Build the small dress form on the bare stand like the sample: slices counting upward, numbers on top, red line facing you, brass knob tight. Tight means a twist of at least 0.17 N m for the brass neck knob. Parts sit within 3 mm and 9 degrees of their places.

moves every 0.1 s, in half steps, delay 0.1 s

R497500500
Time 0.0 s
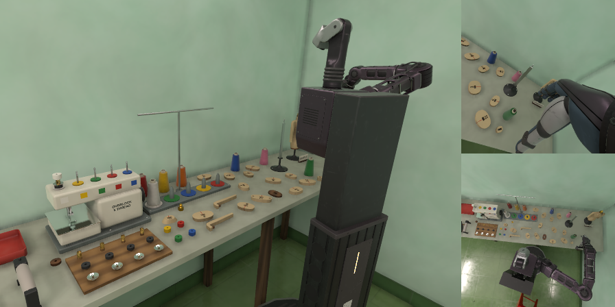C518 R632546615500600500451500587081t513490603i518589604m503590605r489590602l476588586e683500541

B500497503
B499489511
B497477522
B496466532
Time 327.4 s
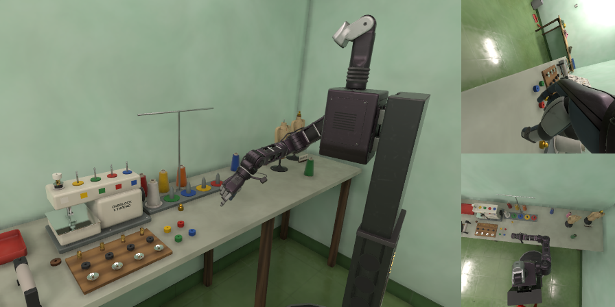C518 R499629508464591522447499415035t513507604i513572605m506536562r492534555l482533550e577580562

B511512505
B517520508
B523527511
B528532513
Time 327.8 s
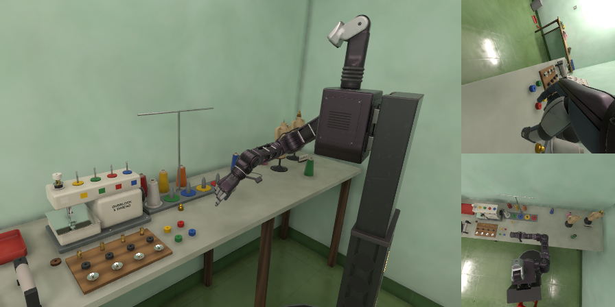C518 R492629506463591520448498414035t513507604i513572605m506536562r492534555l482533550e570580561

B532537514
B536542516
B539546518
B542549519
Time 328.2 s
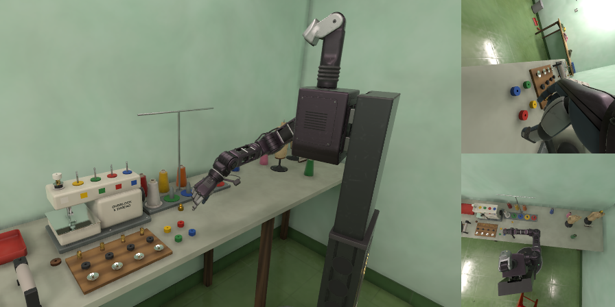C518 R469629496462591519452498412035t513507604i513572605m506536562r492534555l482533550e546580555

B545552520
B545553520
B546554521
B546555521
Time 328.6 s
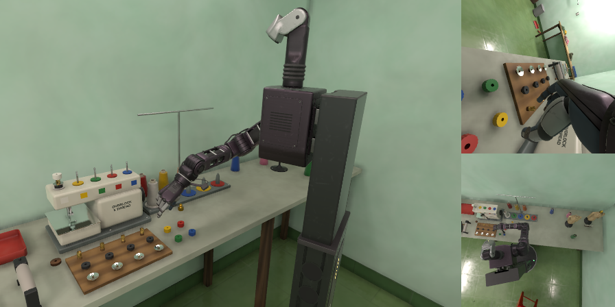C518 R436629479461591516458498409035t513507604i513572605m506536562r492534555l482533550e506580542

B546555521
B544552521
B542549520
B540547518
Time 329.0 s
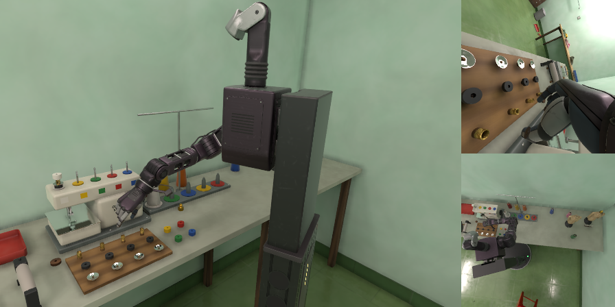C518 R407629461460591514464498407035t513507604i513572605m506536562r492534555l482533550e473580528

B537543516
B532537514
B528532513
B523526511
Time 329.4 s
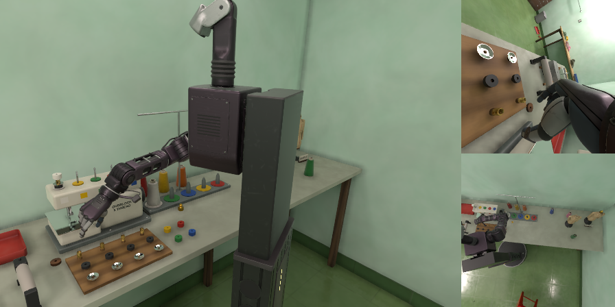C518 R386629447460591512468498405035t513507604i513572605m506536562r492534555l482533550e450580517

B518520508
B512514505
B507508503
hold
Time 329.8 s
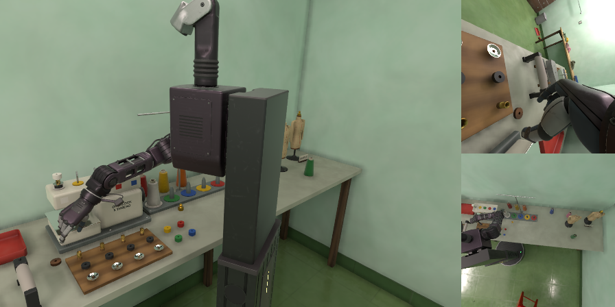C518 R379629442460591511470498405035t513507604i513572605m506536562r492534555l482533550e441580513

hold
hold
hold
hold
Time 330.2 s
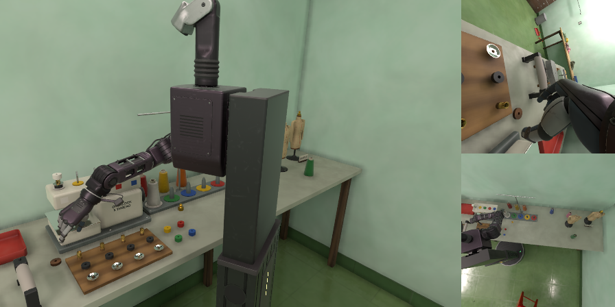C518 R379629442459591511470498405035t513507604i513572605m506536562r492534555l482533550e440580513

hold
hold
hold
R478524484
R456548472
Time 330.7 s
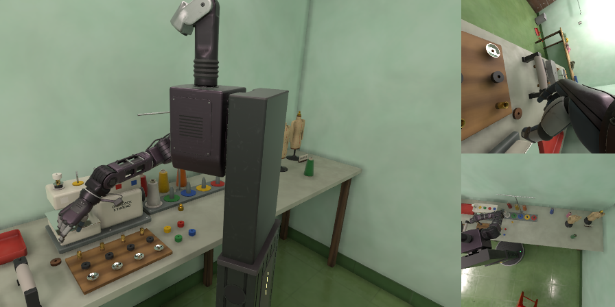C518 R379629442459591511470498405035t513507604i513572605m506536562r492534555l482533550e440580511

R452558470
R466552479
R482532492
R496512498
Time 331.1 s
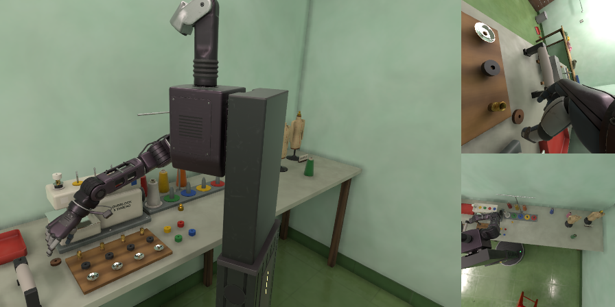C518 R371639437460591511470498405035t513507604i513572605m506536562r492534555l482533550e436581503

hold
hold
hold
R497518500t500505500i500494500
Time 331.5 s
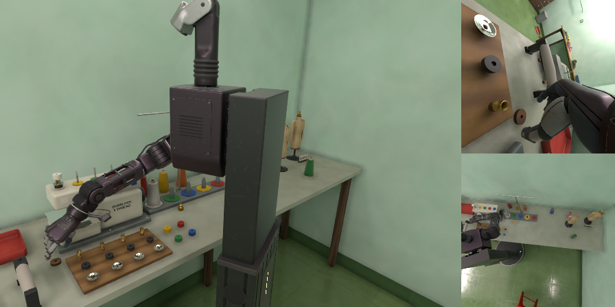C518 R370641437459591511470498405035t513507604i513572605m506536562r492534555l482533550e436581502

R494536502
R493540504t500505500i500495500
R493532501t499501500
R494528500t500506500i501494500m500500499r500500499l500500499
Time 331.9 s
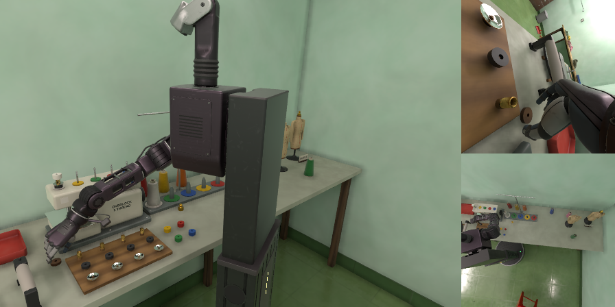C518 R369646438459591511470498405027t513511604i513566605m506536562r492534555l482533550e436582499

R496524501t500502500i500497500m499500500r499500500l500499500
R497514500t500508499i500492499m500500499r500500499l500500499
Rt501500500i499503500m500500501r500500501l500500501
hold
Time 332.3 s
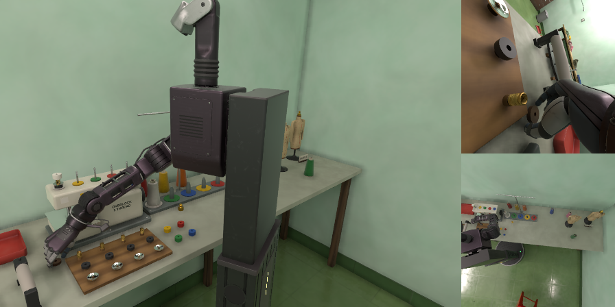C518 R368650438459591511470498405022t512514604i513561605m505536562r492534555l482533549e436583496

Rt502498501
R498506501
hold
hold
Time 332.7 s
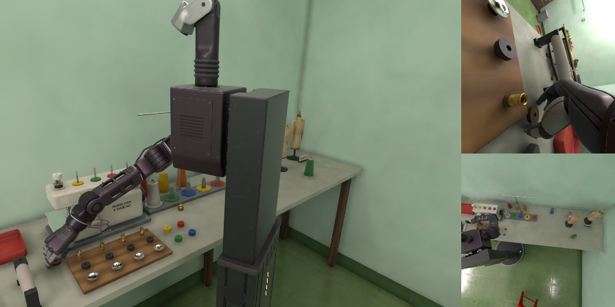C518 R368650438459591511470499405024t511514604i512565605m505536563r492534556l482533550e436583496

R500504503499498498500t501505500i500495500
Rt501506500
R498502501497500497500i500495500
R497502500497500497500t501505500i500495500
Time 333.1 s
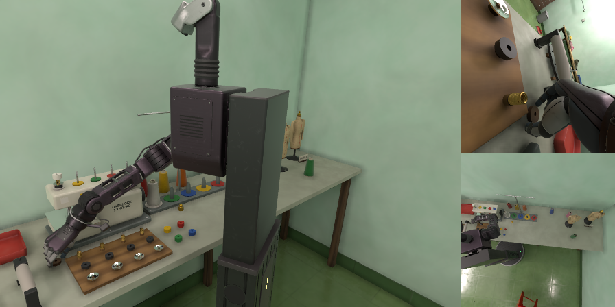C518 R368650438460591511470498404020t511516605i512561605m505536563r492534556l482533550e435582496

R499502498499500496500t501505500
R500502500499500496500t501505500i500495500
Rt501506500i500495500
R499502498497500497500t502504500i501497500
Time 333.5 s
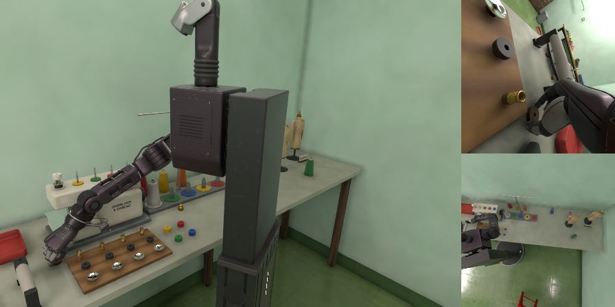C518 R368650438462592510470499405016t511518605i512557605m505536563r492534556l482533550e434581496

Rt502506499i501496499m500500499r500500499l500500499
R499504498499500496500t502508498i501495498m500500497r500500497l500500498
Rt502510498i500493498
R502502499m500500497l501500498
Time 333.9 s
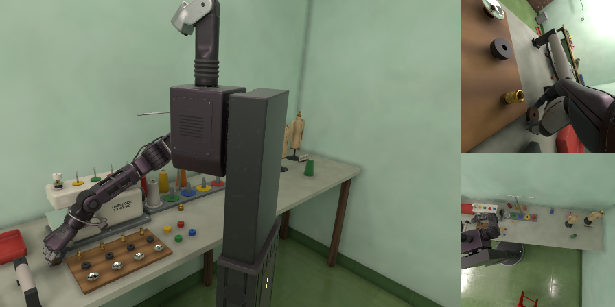C518 R368650438464593510470499405015t511519605i513555605m506536561r492534554l482533549e434581496

Ri501494499m500500497r500500498l501500498
Rr500500498
hold
R507488502m500501498r500501498l500500498
R516460510
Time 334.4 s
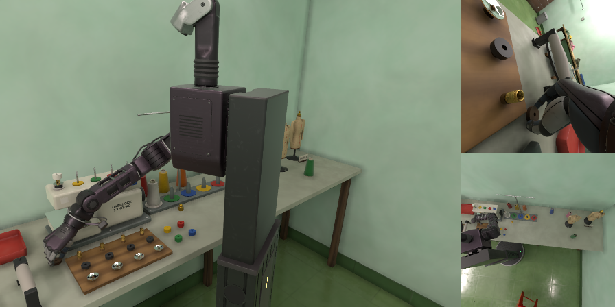C518 R368650438465593510470498405014t511519605i513555605m506536557r492534551l483533547e434580496

R535438531500502500500t502507499l500501499
R562436555500504503500t501506499i500495499
R585446572500506503500t501507499i501494499m500500501
R597458583500508500500i501493499
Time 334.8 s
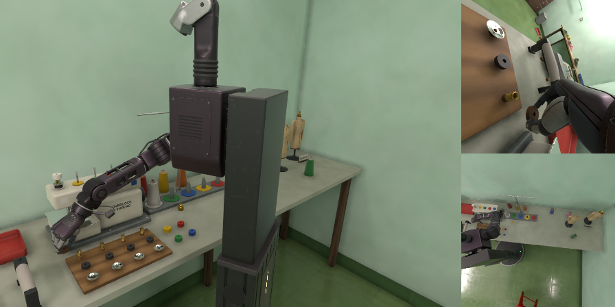C518 R376639446464593510468498405014t512520605i513556606m506537556r492535550l482534545e442580515

R599468586500512500500t500508499i501492498
R601476587501518502500m500500499
R601480587501524502500
R601482590501532502500
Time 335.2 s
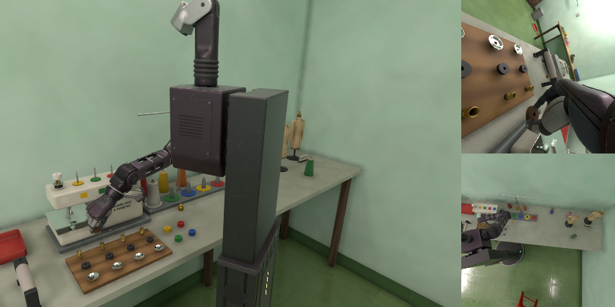C518 R393633461464592513461498408014t512520605i513556606m506537556r492535550l482534545e456581529

R598484590503542500500
R596486591503550500500
R593488594503558500500e624480535
R590488596501562502500
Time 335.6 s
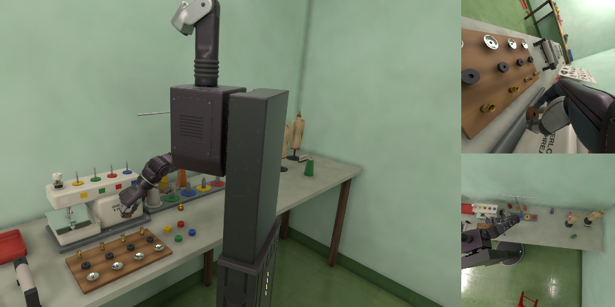C518 R413629480468592523438498422014t512520605i513556605m506537555r492535550l482534545e482581540

R584486602503566500500
R577484606503566500500
R568482611503568500500
R564480615503568500500
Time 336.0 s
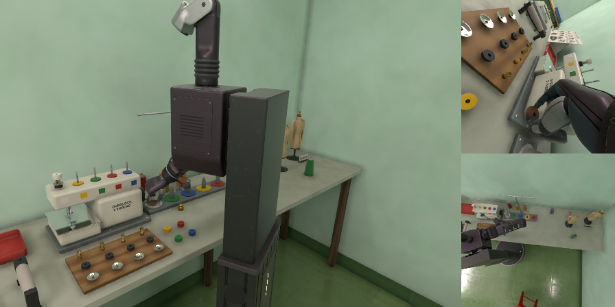C518 R430626501480592535411498455014t512520605i513556605m506537555r492535550l482534545e503573546

R556478618503568500500
R552476622503570500500
R547476623504570499500
R547476623503570497500
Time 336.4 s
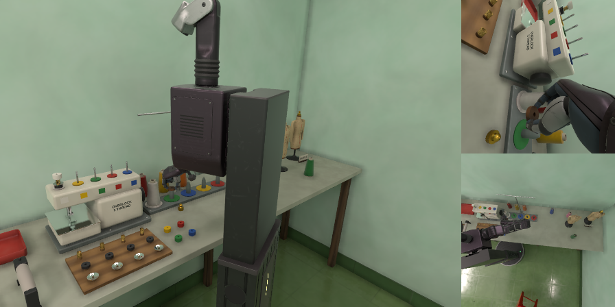C518 R443622524498591541400497500014t512520605i513556605m506537555r492535550l482534545e514559550

R542476615502562499500
R538480597502552499500
R525484568503536500500
R512492532502518499500t500506499i501495499m500500501
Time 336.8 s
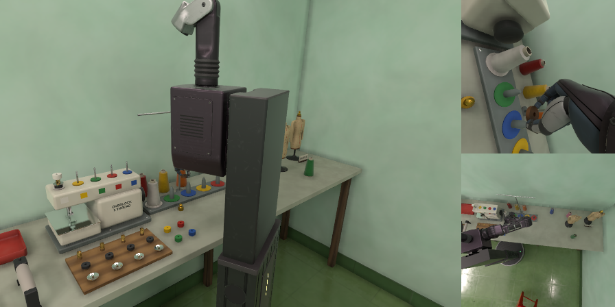C518 R453617549517591538411498545014t512520605i513556605m506537555r492535550l482534545e516543554

hold
R499500498502500499500r499500501
Ri500494499l500500501
hold
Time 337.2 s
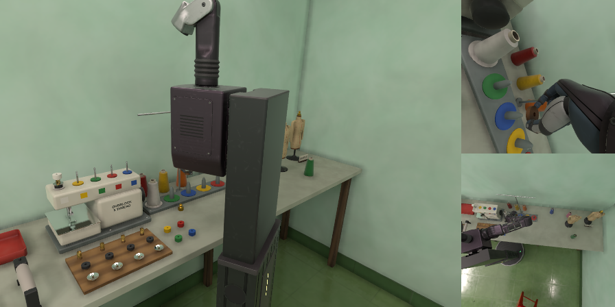C518 R454616552519591538413498549014t511520605i513556606m506537556r492535550l482534545e516542554

B500499499
B500493493
B500483480
B499471466
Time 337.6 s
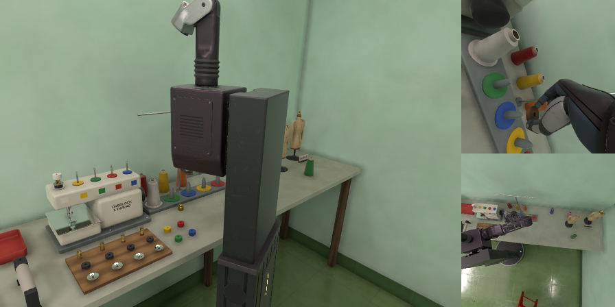C518 R455616552519590538413498549014t511520605i512556606m506537556r491535551l482534546e517543555

B498461454
B498453446
B497449442
B497448441
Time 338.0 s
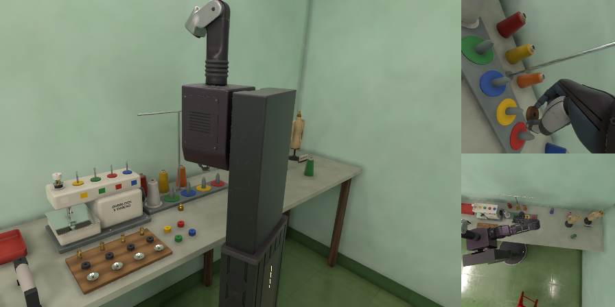C518 R476616570524590535420498560014t511520605i512556606m506537556r491535551l482534546e538543565

B497452444
B498459451
B499467461
B500478475
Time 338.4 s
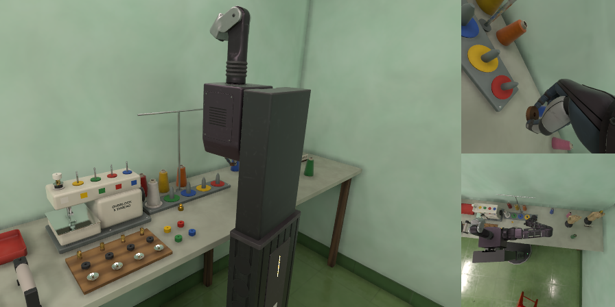C518 R508617590529591531431498572014t511520605i512556606m506537556r491535551l482534546e568543574

B500490489
hold
hold
hold
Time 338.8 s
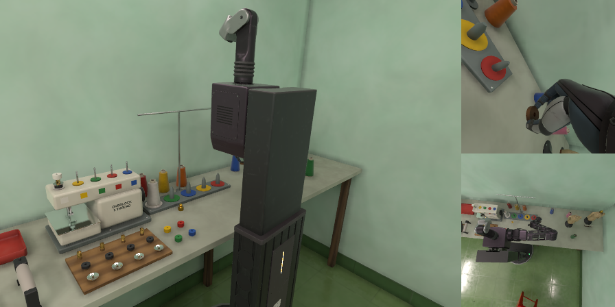C518 R517616594531591530434498575014t511520605i512556606m506537556r491535551l482534546e577543575

hold
hold
hold
hold
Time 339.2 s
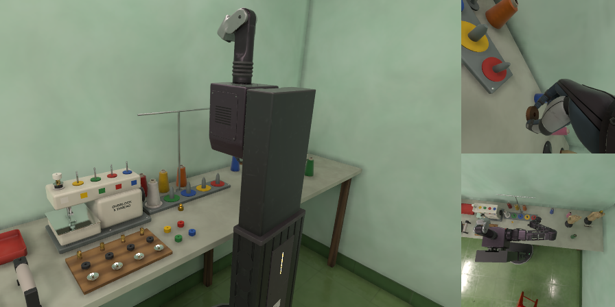C518 R517616594531590530434498575014t511520605i512556606m506537556r491535551l482534546e577543575

hold
R508490525500512500500
R519478552500524500500
R532466581500538500500
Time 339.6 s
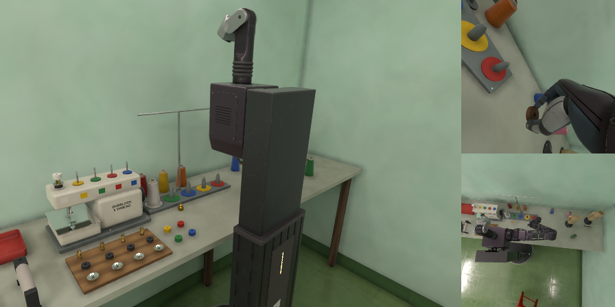C518 R518615597532591528438498578014t511520605i512556606m506537556r491535551l482534546e577540576

R538458600498546501500
R543454609498548501500
R545450609500544503500
R549448604501538502500
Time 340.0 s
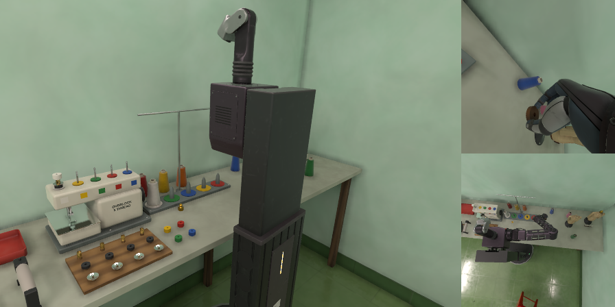C518 R525608614538591518461498592014t511520605i512556606m506537556r491535551l482534546e577534577

R553446603501534502500
R555446598500528500500
R558444596500524500500
R562442592501520502500
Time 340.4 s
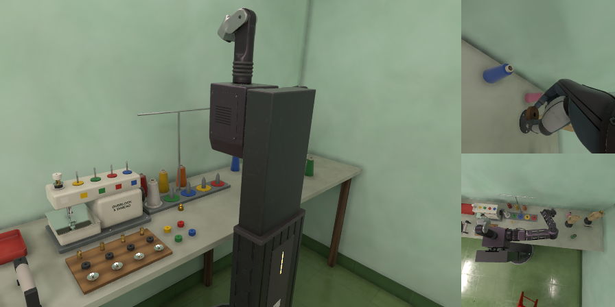C518 R536598634539592508484498599014t511520605i512556606m506537556r491535551l482534546e577530577

R567442588501516502500t499506498i501493498m500500501
R574440581501514502500t499507498i501492498
R580438573501512502500r500500499l500500499
R588436564501508502500t501508499m500500499
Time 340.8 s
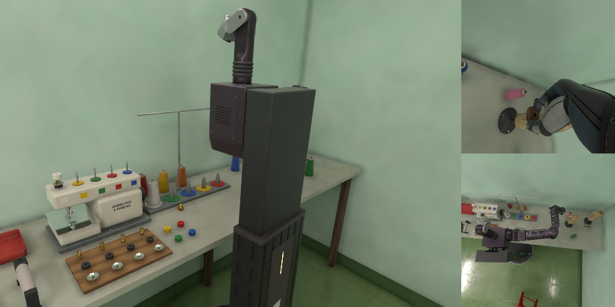C518 R552585654538592502498499600014t510520604i512556606m506537557r491535551l482534546e576531577

R591436558502506499500
R594436553502506499500r500501499
R592440547502506499500
R581454538502504499500
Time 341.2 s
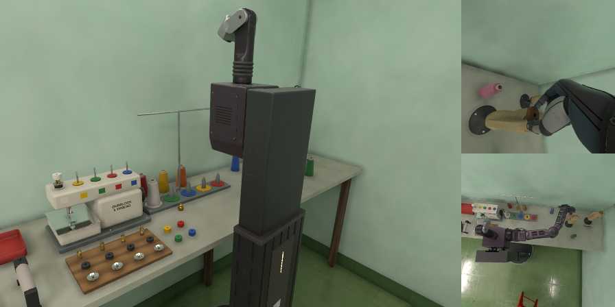C518 R568574665538593500502499600014t510520605i512556606m506537556r491535550l482534545e575533578

R561470527500502500500
R532486515
hold
R499498498
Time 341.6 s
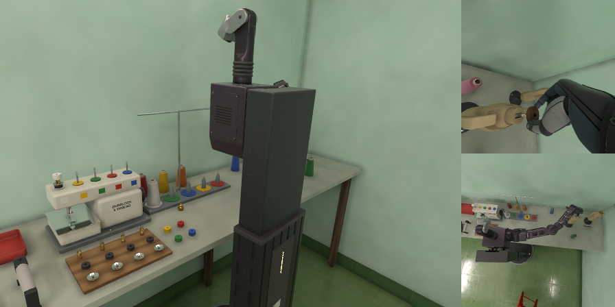C518 R581567671536593499504499600014t510520605i512556606m506537556r491535549l482534545e568537582

Rt501506499i501494499
Rt502506499r500500501
Rm500500501
Ri501494498l501500501
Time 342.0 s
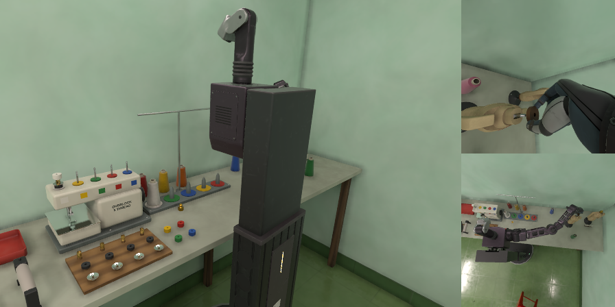C518 R581567672537593500504499600014t511520605i513556606m506537556r491535550l482534545e568537582

R496498495
hold
R498498494
hold
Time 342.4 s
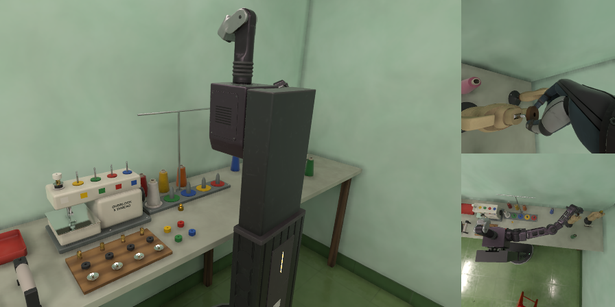C518 R581567672537593500504499600014t511519605i513556605m506537557r491535550l482534546e568537582

R499498496
hold
R499504496
R499512493500502497500
